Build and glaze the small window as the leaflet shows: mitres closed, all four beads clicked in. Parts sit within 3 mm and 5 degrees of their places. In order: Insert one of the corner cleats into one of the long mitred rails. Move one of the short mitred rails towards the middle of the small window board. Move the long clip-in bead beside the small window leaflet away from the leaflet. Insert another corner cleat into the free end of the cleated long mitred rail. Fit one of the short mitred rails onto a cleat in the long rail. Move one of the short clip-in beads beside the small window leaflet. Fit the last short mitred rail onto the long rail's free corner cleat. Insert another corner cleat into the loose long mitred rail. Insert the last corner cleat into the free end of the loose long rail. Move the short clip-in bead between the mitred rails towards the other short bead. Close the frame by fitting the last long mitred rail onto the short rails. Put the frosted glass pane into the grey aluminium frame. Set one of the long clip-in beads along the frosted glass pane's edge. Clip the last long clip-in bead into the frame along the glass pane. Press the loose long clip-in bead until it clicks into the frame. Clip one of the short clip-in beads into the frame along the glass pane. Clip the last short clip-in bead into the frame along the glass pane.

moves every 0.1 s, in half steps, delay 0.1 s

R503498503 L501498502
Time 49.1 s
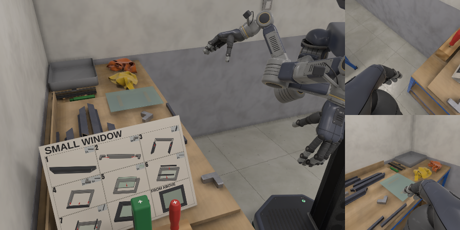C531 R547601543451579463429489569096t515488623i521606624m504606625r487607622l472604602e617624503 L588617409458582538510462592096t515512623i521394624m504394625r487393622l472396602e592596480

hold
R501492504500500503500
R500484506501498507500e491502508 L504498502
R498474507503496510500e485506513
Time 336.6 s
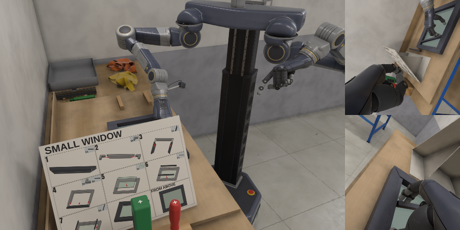C531 R493670500500600496521496402055t516513625i524583625m506582625r490540566l479539560e444593588 L587606456485590460599514495000t533422595i529390621m506460564r490462558l478463554e678599507

R450498437473492505500
R448502434473492505500
R449504436473492505500
R453508440474494506500
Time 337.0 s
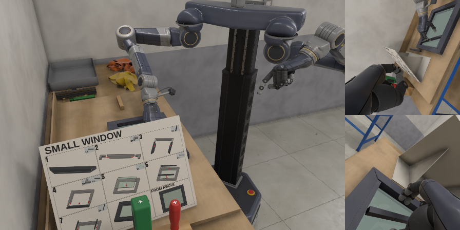C531 R482669485498597477528478407056t515512625i524583625m506582625r490540566l479539560e444594586 L588605456485590460599514495000t533422595i529390621m506460564r490462558l478463554e678599507

R471524459483496504500
R491536476
R505524472497500500500
R513508460
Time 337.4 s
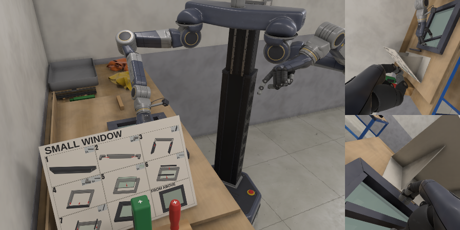C531 R477675475497594467531469410056t515512625i524583625m506582625r490540566l479539560e445598581 L587605456485590460599514495000t533422595i529390621m506460564r490462558l478463554e678599507

R515500456
R515500459
R513500468
R509500479501500502500
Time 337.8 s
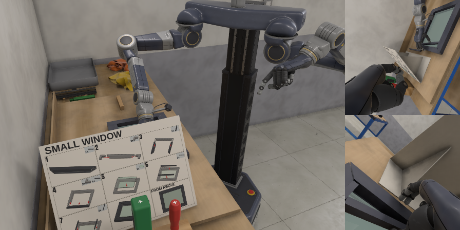C531 R480675466497594467531469410056t515511625i524583625m506582625r490540566l479539560e447601572 L588605456485590460599514495000t533422595i529390621m506460564r490462558l478463554e678599507

R509504492514500504500
R510506499526500509500
R511506501533500511500e529428426
R513506503533500511500e528454443
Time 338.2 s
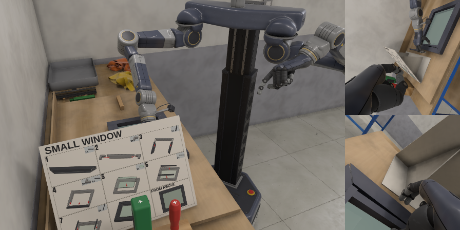C531 R482676464492598480532484407055t515512625i524583625m506582625r490540566l479539560e450592562 L587605456485590460599514495000t533422595i529390621m506460564r490462558l478463554e678599507

R508502509522500508500
R501500517511500504500
R497498518504500502500
R494500518
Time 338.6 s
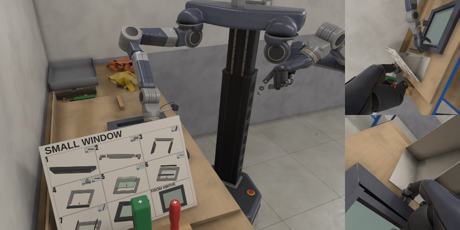C531 R483677467487599495532499405056t515512625i524583625m506583626r490540566l479539560e454585555 L588605456485590460599514495000t533422595i529390621m506460564r490462558l478463554e678599507

R497500513
R500500506
R503498495i500498500
R505494488m500498500
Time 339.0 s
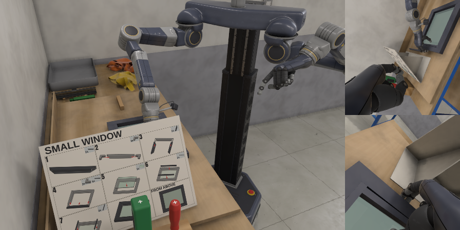C531 R483677468487599495532499405057t515512625i524584625m506584626r490540566l479539560e453585556 L588605456485590460599514495000t533422595i529390621m506460564r490462558l478463554e678599507

R505494491
R503496497500500500500
R500498500
hold
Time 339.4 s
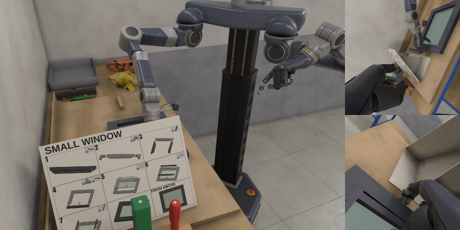C531 R483676466487599495532500405055t515512625i524582625m506582626r490540566l479539560e454586554 L588605456485590460599514495000t533422595i529390621m506460564r490462558l478463554e678599507

Rt500504500i500496500m500495500
Rt500511500i500489500m500489500
Rt500505499i500497499m500497499l500500499
Rt500501500i500498500m500497500l501500500
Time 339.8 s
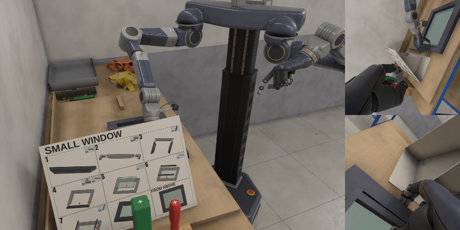C531 R483676466487599495532500405043t515518625i524576626m506575626r490540566l479539560e454586554 L588605456485590460599514495000t533422595i529390621m506460564r490462558l478463554e678599507

Rt500503500i500496500l501500500
Rt500503500i500496500m500500501l500500501
Rt500504500i500495500m500501500
Rt500504499i500497499m500496499l500500499
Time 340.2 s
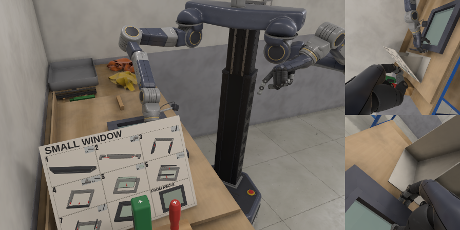C531 R483676465487599495532500405039t515520624i524574626m506575626r490540566l478539560e454586554 L588605456485590460599514495000t533422595i529390621m506460564r490462558l478463554e678599507

Rt501512498i499493499m500492498r500500497l500500497
Rt502520495i499490498m500489497l501500497
Rt502520495i499489498r500500497
Rt501521495i499488498m499489497r500500497l501501497
hold
Rr500500497
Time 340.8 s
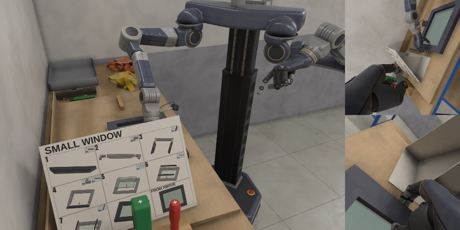C531 R483676465487599495532500405036t515522624i524573625m506573625r490540562l479539556e454586554 L588605456485590460599514495000t533422595i529390621m506460564r490462558l478463554e678599507

Rt502520495m500490497r500501497l500500498
R500500503t502518496i499490498m500491497l500500498
R500502503t501517496r500501497l500500498
R500504503t501516497i499491498m500492498l500501498
R500506503r500501498
R498508504t501516497i499492498r500501499l500501499
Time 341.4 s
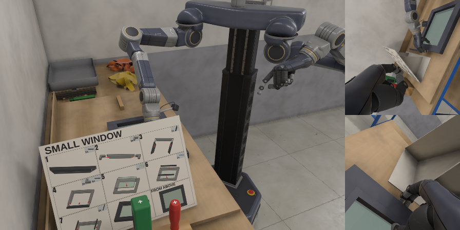C531 R483677465487599495532499405036t515521624i524572625m506573625r490541557l478541552e454586554 L588605456485590460599514495000t533422595i529390621m506460564r490462558l478463554e678599507

R500510506t501516497r500501499l500501499
R500512506r500501499
R500514503t502517496i499491498r500501499
Rt503518496
R500512506t503519496m499492498
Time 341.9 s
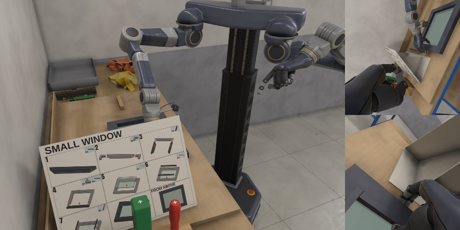C531 R483677465487599495532499405036t514521624i524572625m507572625r490542556l478542551e454587554 L588605456485590460599514495000t533422595i529390621m506460564r490462558l478463554e678599507

Rt503521495i499490498m499491497
Rt503522495
Rt502517497i499492499m500493498
R500506506t501506499i500497500m500498500
R498500504t500499500i500501500m500501500
R498496504t500497500i500502500m500502500
R501488504t500497500i500503500m500503500
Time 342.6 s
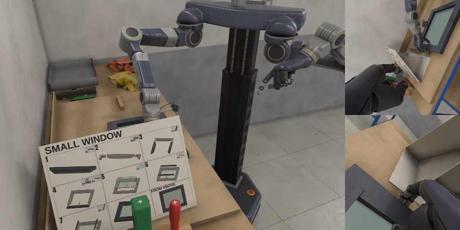C531 R483677465487599495532500405039t514519624i524574625m506574625r490543556l478542551e454587554 L588606456485590460599514495000t533422595i529390621m506460564r490462558l478463554e678599507

R501472504t500496500i500504500m500504500e501480502
R500456503t501493500i500507500m500507500r500500503l501498504e501472504
R500450503r500499503l500499503e499474508
R501452504r500498507l501498506e497476513
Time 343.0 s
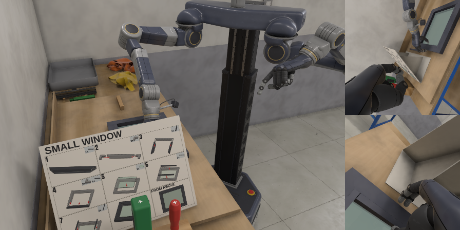C531 R483672466487599495532500405048t514515624i524578625m506578625r490543556l478541551e454582555 L588605456485590460599514495000t533422595i529390621m506460564r490462558l478463554e678599507

R500470503r500499504l500499503
Rr500500504l500500503
Rr500500502l500500502
hold
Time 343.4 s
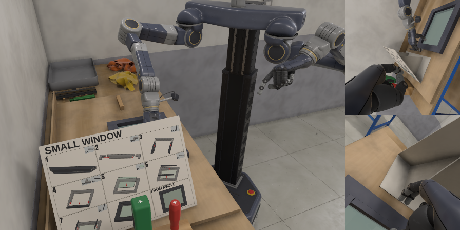C531 R483665466487599495532500405055t515511624i524582625m506582625r490541562l478540557e454579557 L588605456485590460599514495000t533422595i529390621m506460564r490462558l478463554e678599507

R497498500t500505500i500496500m500496500r500499503l501499502
R480492488500498503500t500513500i500488500m500488500
R457486473498498507500i500488500m500488500
R434486461495496509500t500511500i500488500m500488500
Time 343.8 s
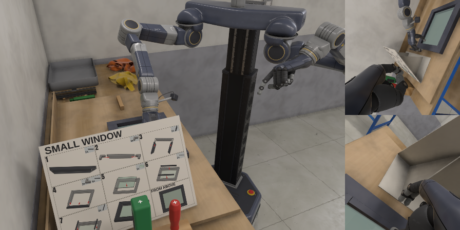C531 R480664463485599495533500406041t515519624i524575625m506575625r490540566l479539559e453581557 L588605456485590460599514495000t533422595i529390621m506460564r490462558l478463554e678599507

R419488450495496512500t500504500i500495500m500495500e503534487
R413494445496496514500t500502500i500496500m500496500e509542474
R414504444496494514500t500503500m500498500e514554467
R415518448495494512500t500501500e522556464
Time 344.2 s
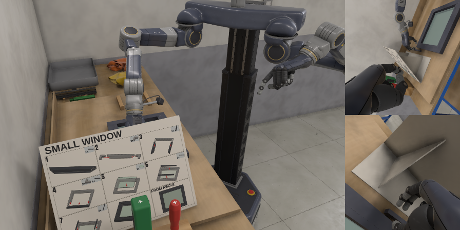C531 R464662453478597492536500407026t515525624i524567625m506567625r490540566l479539559e454588554 L588605456485590460599514495000t533422595i529390621m506460564r490462558l478463554e678599507

R420524452495496512500t501508498i499495499m500495499r500500498l500500499
R437522462495496512500t500502500i500499500m500499500r499500500l500500501
R458520475t500508498i499496499m500496499r500500499l500500499
R478508487497500505500t499498501i500502500m500502500r500500501l500500501
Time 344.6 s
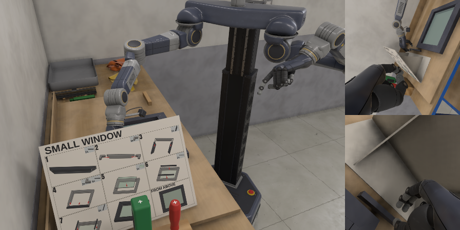C531 R446667441470595488539500408018t516530624i523563625m506563625r490540565l479539559e461601544 L588606456485590460599514495000t533422595i529390621m506460564r490462558l478463554e678599508

R493502498
R500498503498500501500i501503501m500503501
hold
R501502504
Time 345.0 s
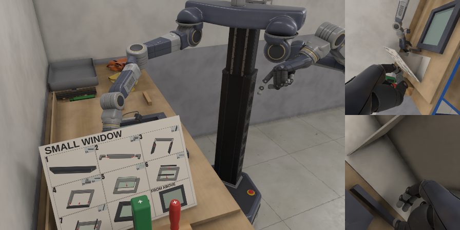C531 R445668439469594487539500408020t515529624i523565625m506565625r490540566l479539560e462602543 L588605456485590460599514495000t533422595i529390621m506460564r490462558l478463554e678599508

R498522504
R498542504
R500548503
R501542504
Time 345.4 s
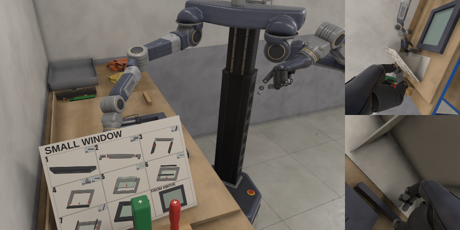C531 R444675440469594487539500408021t515529624i524565626m506566625r490540566l479539560e464607542 L588605456485590460599514495000t533422595i529390621m506460564r490462558l478463554e678599508

R501524504
hold
hold
hold
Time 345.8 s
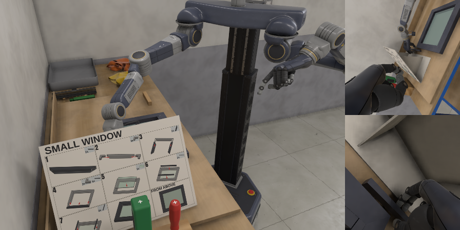C531 R444679440469594486539500408021t515529624i524565625m506566625r490540566l479539560e465609542 L588605456485590460599514495000t533422595i529390621m506460564r490462558l478463554e678599508

Rt500505500i500496500m500495500
Ri500495500
Rt500505500i500494500m500494500
Rt500504500i500494500m500494500
Rt500504500i500494500m500494500
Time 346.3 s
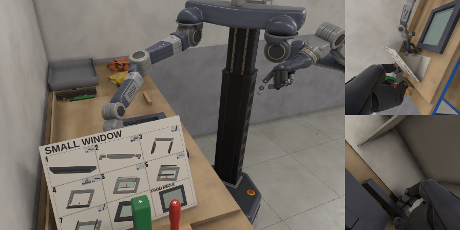C531 R444679439469594486539500408012t515533624i524561626m506561626r490540566l479539560e465609542 L588605456485590460599514495000t533422595i529390621m506460564r490462558l478463554e678599508

Rt500502500i500494500m500499500
Ri500498499m500498499
Rt501509497i499495498m500495497r500500499l500500499
Rt502517494i498492497m500491496r500500497l501500497
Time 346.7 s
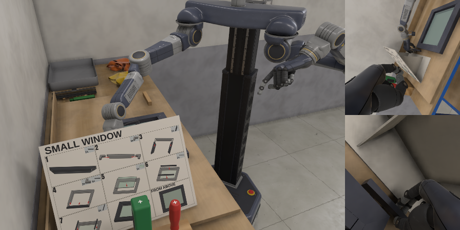C531 R444679439469594486539500408009t515534625i524557626m506558626r490540566l479539560e465609542 L588605456485590460599514495000t533422595i529390621m506460564r490462558l478463554e678599508

Rt502521492i498490496m499489495
R501498504i498490496r500500497l501501497
R500476503i498489496r500500497l501500497
R500450506500498500500t502517494i498491497m500491496e482466507
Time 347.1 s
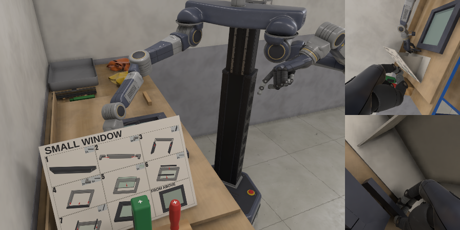C531 R444679440469594487539500408006t515536624i524557626m506557625r490540563l479539557e465609542 L588605456485590460599514495000t533422595i529390621m506460564r490462558l478463554e678599508

R504434520t502514496i498493498m500492497r500500497l500500498
R509434539500498500500t502514495r500500497l500500498
R514444569499496498500t502516495i498492497m499492496l500500498
R521460597499494498500t502519493i498490496m499491495r500501498l500501498e446450595 Le497498497
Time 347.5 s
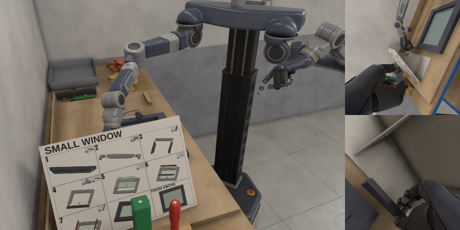C531 R445667443468594486540500409006t515535624i524557626m507557626r491540559l479539554e458600548 L588605456485590460599514495000t533422595i529390621m506460564r490462558l478463554e678599507

R523470611500492500500t502521492i498489496m499490495e456448600 Le497496497
R525476614502492499500i498490496r499501499e467456601
R525486614502492499500r499501499l500501499e477466600
R527490613502492499500e485472601
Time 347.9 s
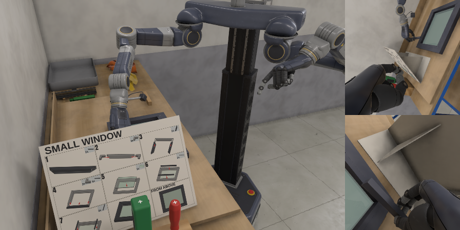C531 R450660466469594484545500411006t515535624i524557626m506557625r490541558l479540552e447588571 L588606456485590460599514495000t533422595i529390621m506460564r490462558l478463554e678599507

R527498613502492499500e493480600
R525506614500492500500r500501499l500501499e500488599
R525514614500492500500e507496601
R526520612502492499500e513506596
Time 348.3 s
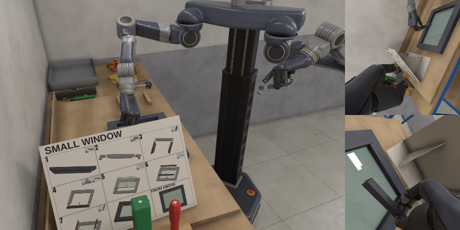C531 R455659491470594482550500414006t515535624i524557626m506557625r490542557l478541551e445583594 L588605456485590460599514495000t533422595i529390621m506460564r490462558l478463554e678599507

R526526609502492499500e520514598
R524532603500492500500e526520593
R517536577e522526567
R512538545502498499500t502518493i498491497m499491496r500501500e511524532
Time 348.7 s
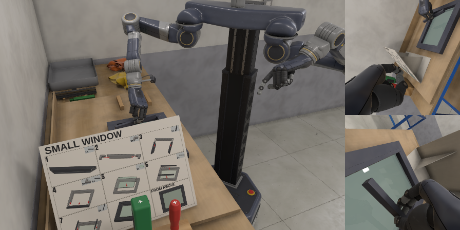C531 R460665516471594481555500417006t515535624i524557626m506557625r490542556l478542551e449585616 L587605456485590460599514495000t533422595i529390621m506460564r490462558l478463554e678599507

R505528519502498499500t502516494i499492497m499492496e503516513
Rt501515495i499493497m500493497e500504503
R501500502
hold
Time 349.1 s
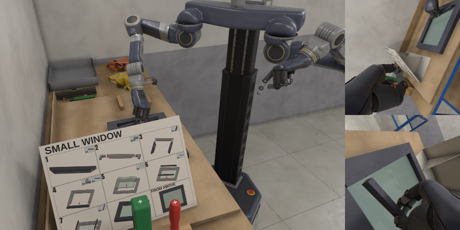C531 R461671521472594481556500417006t515535624i524557626m506557626r490543556l478542551e451588621 L587605456485590460599514495000t533422595i529390621m506460564r490462558l478463554e678599507

hold
hold
R501508502499498498500
R503518503497496500500
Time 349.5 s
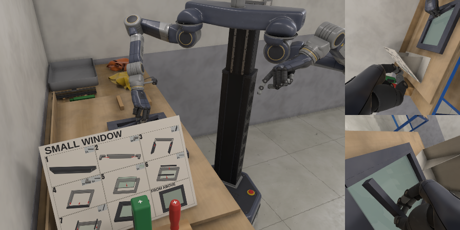C531 R461671522472594481556500417006t515535624i524557625m507557626r490543556l478542551e451588620 L588605456485590460599514495000t533422595i529390621m506460564r490462558l478463554e678599507

R501524504
R503522503
R501512502
hold
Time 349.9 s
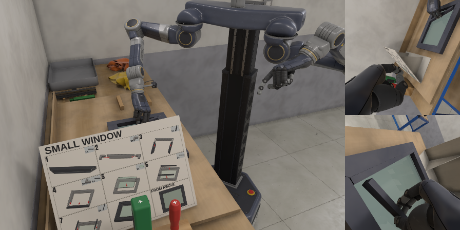C531 R462676522472594479558499418006t515535624i524557625m507557626r490543556l478542551e451593621 L587605456485590460599514495000t533422595i529390621m506460564r490462558l478463554e678599507

hold
hold
R501500502t501508498i499497499m499496498
Rt499500500i500499500m500499500
Rt500499500i500502500m500502500
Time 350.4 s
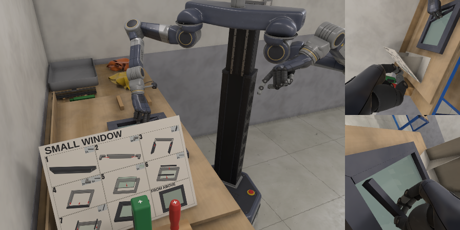C531 R462676522472594479558499418007t515535624i524557625m507557626r490543556l478542551e451593621 L587605456485590460599514495000t533422595i529390621m506460564r490462558l478463554e678599507

Rt500498500i500503500m500503500
Rt500497500i500504500m500504500
Rt500493500i500508500m500509500r500499502l500499501
Rt500485500i500515500m500515500r500498504l501497503
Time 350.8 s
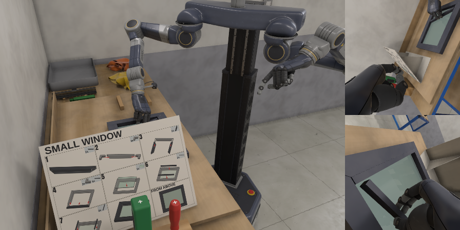C531 R462676522472594479558499418012t515532625i524560625m507560626r490543556l478542551e451593621 L587605456485590460599514495000t533422595i529390621m506460564r490462558l478463554e678599507

Rt501480499i499517500m500517499r500499503l500499504
Rt501485500i500516500m500515500r500499506l500499503
Rm500509500l500499506
Rr500499505
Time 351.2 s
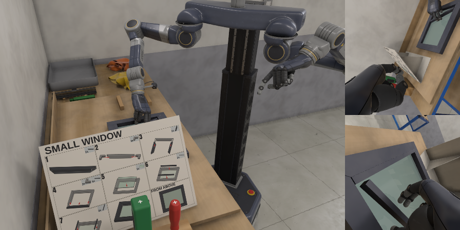C531 R462676522472594479558499418052t515513624i524580626m507580626r490541562l478540555e451593621 L587605456485590460599514495000t533422595i529390621m506460564r490462558l478463554e678599507

Ri500501500r500500502
Rr500500502
hold
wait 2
R501498502507504499500l501500500
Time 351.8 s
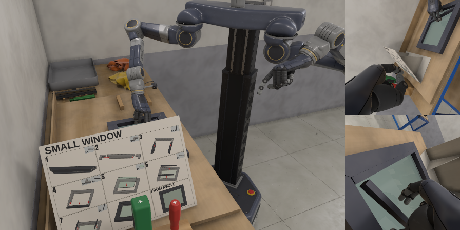C531 R462676522472594479558499418056t515511625i524582625m507582626r490540566l478539559e451593621 L587605456485590460599514495000t533422595i529390621m506460564r490462558l478463554e678599507

R500496497517514499500e480438441
R502494493526522499500
R502492490530524498500
R501492492530526498500
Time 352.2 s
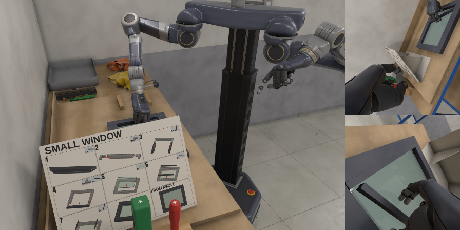C531 R462676521472596493550509414056t515511625i524582625m507582626r490540566l479539559e447583610 L587605456485590460599514495000t533422595i529390621m506460564r490462558l478463554e678599507

R499494493528526500500
R495496507524522501500
R490496529516514500500e500504506
R486498546507506499500e503514541
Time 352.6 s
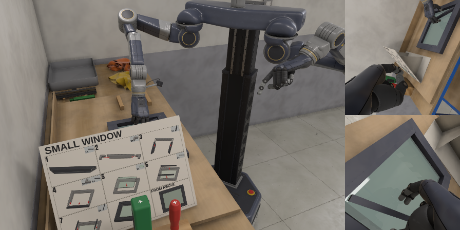C531 R461675522473594520533529410056t515511625i524582625m507582626r490540566l479539559e446577599 L588605456485590460599514495000t533422595i529390621m506460564r490462558l478463554e678599507

R484500553e508506550
R487500547
R488500536
R492500525499500498500
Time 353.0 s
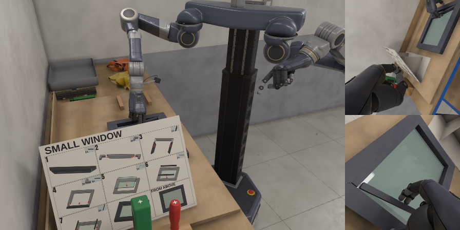C531 R458675531474594522531530410056t515511625i524582625m507582626r490540566l479539559e448578607 L587605456485590460599514495000t533422595i529390621m506460564r490462558l478463554e678599507

R495500519496500498500
R497502515486500496500
R499506508472500492500
R500506506466500487500
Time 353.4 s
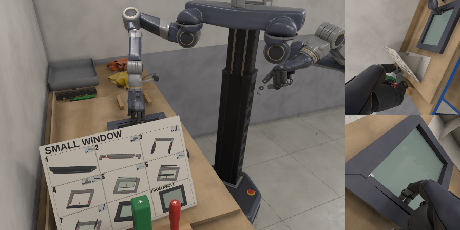C531 R456675535476595518532525409056t515511625i524582625m507582626r490540566l479539559e450579615 L587606456485590460599514495000t533422595i529390621m506460564r490462558l478463554e678599507

R500506506467500489500
R498504504475500492500
R500502500487500497500
hold
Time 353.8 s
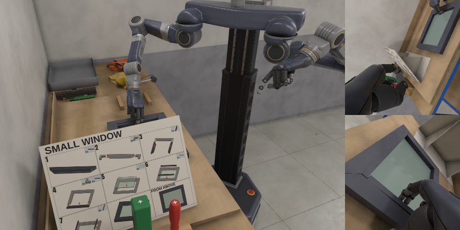C531 R456676535484599495533501406056t515511625i524582625m507582626r490540566l479539559e456592631 L587605456485590460599514495000t533422595i529390621m506460564r490462558l478463554e678599507

hold
hold
hold
R501498504
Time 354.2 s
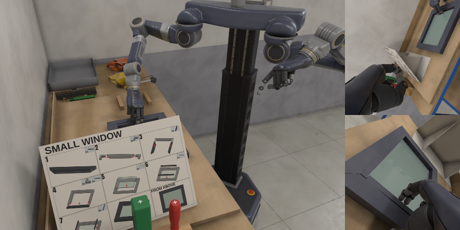C531 R456677535484598494533499406056t515511625i524582625m507582626r490540566l479539559e456593632 L587605456485590460599514495000t533422595i529390621m506460564r490462558l478463554e678599507

hold
hold
hold
Rt500508500i500492500m499491500
Rt500511500i500489500m499489500
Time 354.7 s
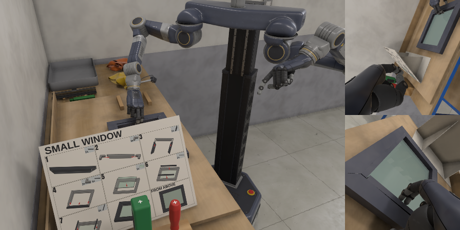C531 R456676535484598494533499406055t515511625i524582626m507582626r490540566l479539559e457593632 L587605456485590460599514495000t533422595i529390621m506460564r490462558l478463554e678599507

R503500503t500501500i500499500m500499500
Rt500507499i499496500m500496499r500500499
Rt500513497i499494498m500493497r500500497l500500498
R501498502t501523495i499487498m500487497l501500497
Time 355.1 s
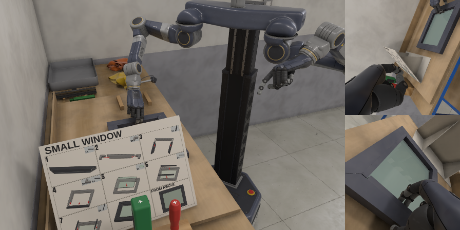C531 R457677535484598494533499406040t515519625i524575626m506575625r490541565l479539559e457593632 L587605456485590460599514495000t533422595i529390621m506460564r490462558l478463554e678599507

Ri499489498m500489497r500500497
Rt502520495i499489498m500488497r500500497l501501497
Ri499489498r500500497
Rm499489497r500500497l500500498
Rr500500497l500500498
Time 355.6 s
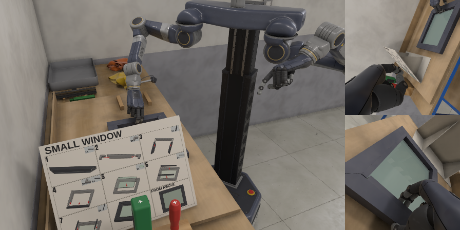C531 R457677535484598494533499406036t515522624i524573625m507573625r490540561l479540555e457593632 L587605456485590460599514495000t533422595i529390621m506460564r490462558l478463554e678599507

Rt501519495i499490498m499490497l500500498
R501500502t501518496r500501497l500501498
R501502502t501517496i499491498
R501504502m500491497l500501499
Rr499501499l500501499e495496494
R500506503l500501499
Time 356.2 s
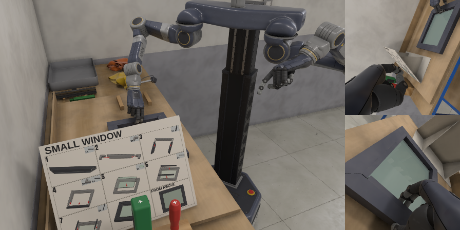C531 R457677535484598493533499406036t515521624i523573625m506573625r491541557l479540552e457593632 L588605456485590460599514495000t533422595i529390621m506460564r490462558l478463554e678599507

R500508503t502518496r499501499l500501499
R500510503t502519496m500491498r500502499
R500512503t502520495i499491498
R500512503t502521495m500490498r500501500
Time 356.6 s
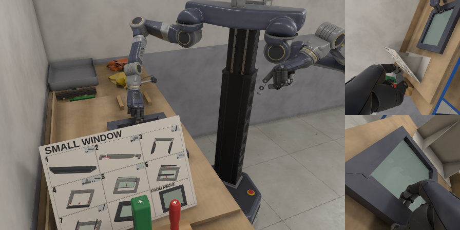C531 R457677535483598493533499406036t515521624i523572625m506572625r490542556l478542551e456592632 L588605456485590460599514495000t533422595i529390621m506460564r490462558l478463554e678599507

R500512503
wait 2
R500506503t501511498i500495499m500495499
R500500503t500501500i500499500m500499500
R500496503t500498500i500501500m500501500
